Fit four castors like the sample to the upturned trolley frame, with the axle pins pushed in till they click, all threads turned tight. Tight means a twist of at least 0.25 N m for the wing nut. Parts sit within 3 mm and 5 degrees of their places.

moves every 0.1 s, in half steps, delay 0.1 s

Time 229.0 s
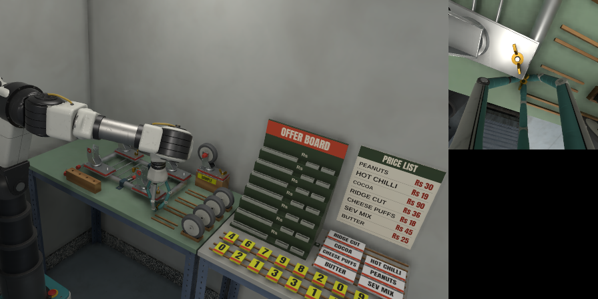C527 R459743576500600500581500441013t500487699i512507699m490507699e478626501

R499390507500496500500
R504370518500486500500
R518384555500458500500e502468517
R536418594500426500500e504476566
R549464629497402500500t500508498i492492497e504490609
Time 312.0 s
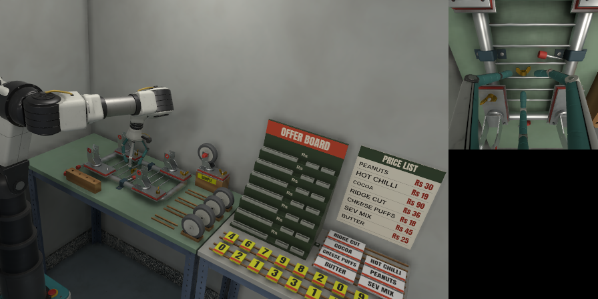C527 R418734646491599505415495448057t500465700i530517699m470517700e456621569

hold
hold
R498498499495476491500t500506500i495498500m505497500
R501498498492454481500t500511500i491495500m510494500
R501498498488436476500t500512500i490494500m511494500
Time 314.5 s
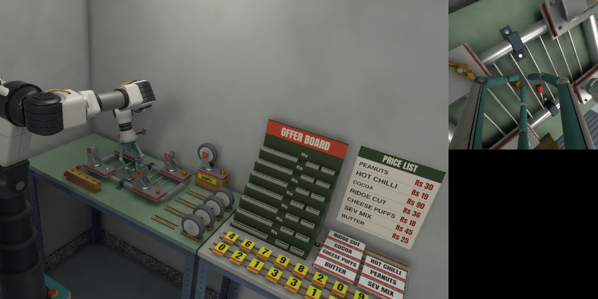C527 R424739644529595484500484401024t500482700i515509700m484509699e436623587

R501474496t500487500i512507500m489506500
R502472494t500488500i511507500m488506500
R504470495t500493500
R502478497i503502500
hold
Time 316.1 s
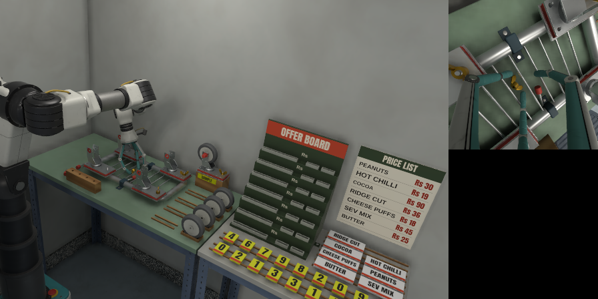C527 R425740643529595484500484401056t500466700i530517700m470517700e436622587

hold
hold
Rt500503500i497498500m503499500
Rt500505500i496497500m504498500
Rt500505500i496497500m504497500
Rt500504500i496498500m504497500
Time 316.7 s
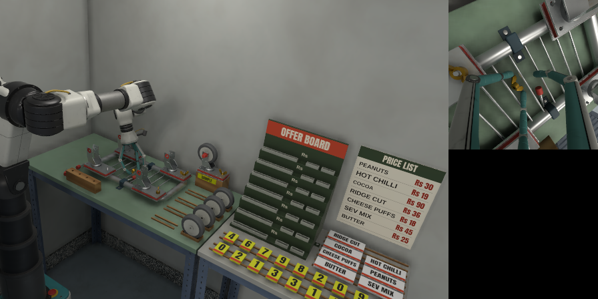C527 R425741643528595485500484401051t500469700i527516700m472517699e436623587

Rt500503499i496498499m503498499
Rt500507498i492496498m508495498
Rt500511497i488493496m513491496
hold
Rt500511498i493496498m513488496
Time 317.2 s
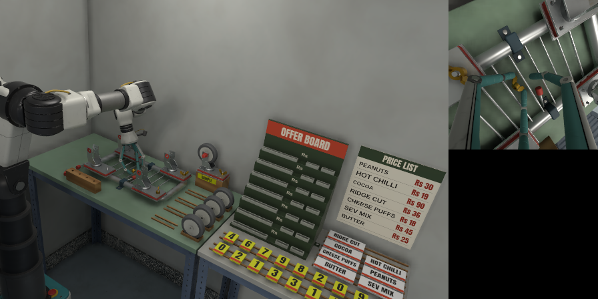C527 R425741643528595484500484401038t500473699i517510697m476517699e436623587

Rt500509498i498499500m509487497
Rt500506499i502501501m505492499
Rt500504500i505503502m502494500
Rt500503500i506503502m500494500
Rt500501500i505503502m500495500
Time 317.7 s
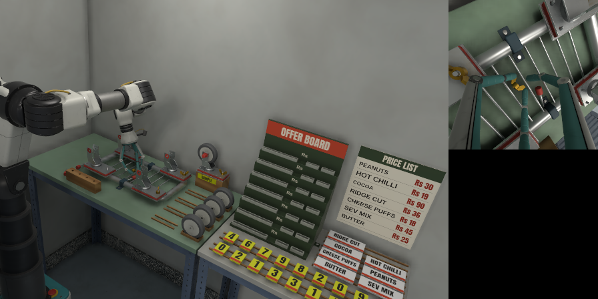C527 R425741643529595484500484401030t500476698i512507696m480516698e436623587

Ri504502501m500495500
Ri503502501m499496500
Rt500500501i503502501
R496496499m499497500
R496490499t500499500
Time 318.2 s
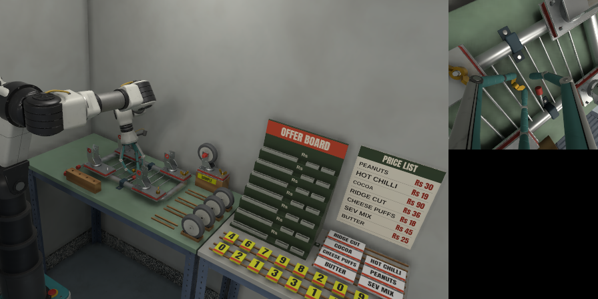C527 R425741643528595485500484401037t500476699i520512699m478516699e436623587

R498480499
R498468499
R498460499
R496456499i501500500
R498464499t500499500i503502500m499500500
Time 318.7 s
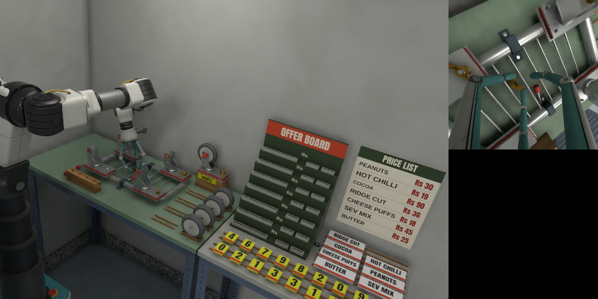C527 R425737643528595485500484401038t500474699i521512699m477514699e437620586

R498476499
hold
hold
hold
R497470500503508500500
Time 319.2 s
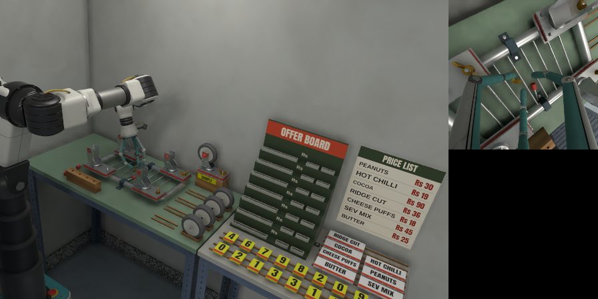C527 R425732643528595484500484401042t500473699i524514699m476514699e438617586

R497446500506524499500t500496500i503502500m497502500
R496440505510560500500t500490500i508504500m492504500
R494456505516594499500t500486500i512507500m488507500
R494476508517620498500t500486500i513507500m487507500
R495486509515630497500
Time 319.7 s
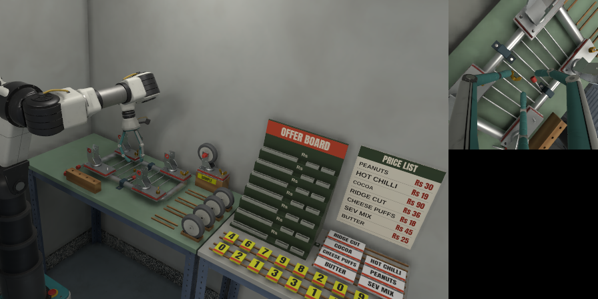C527 R424724644522596481464490407066t500460699i534520699m466520699e440614584

R494492508511632496500e502522501
R495496506506634492500e497518500
R494500508500634490500
R494500508496634489500
R494504508493632487500
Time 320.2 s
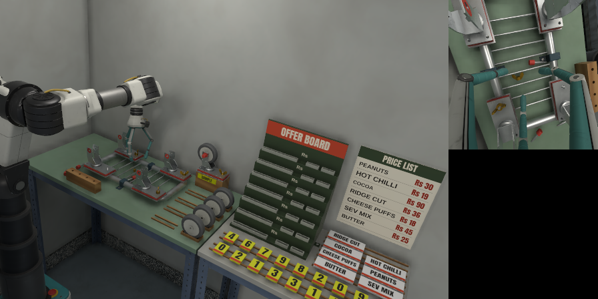C527 R422723645504596474402498478079t500454699i540523699m460523699e440617584

R494504508487632485500
R494508508481632482500
R494512508478626483500
R495526506479604484500
R495538504484574488500
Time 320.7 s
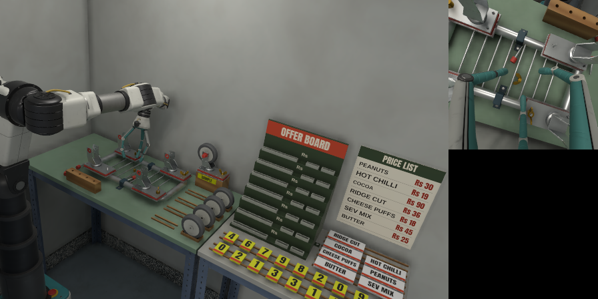C527 R420725647486593467426512566079t500454699i540523699m460523699e437625586

R496534499491542493500
R496518499
R498502499500506497500
hold
hold
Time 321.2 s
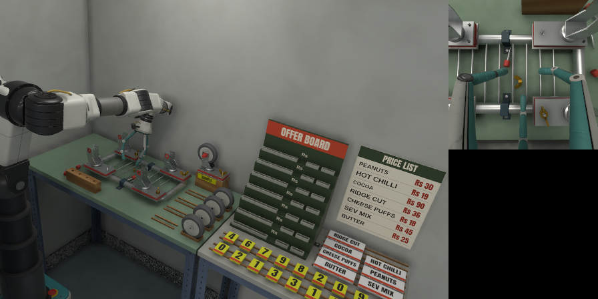C527 R420730647481592466446519582079t500454699i540523699m460523699e434632587

hold
R497514498
R496528495
R493534489
R491526485
R489520481500500500500
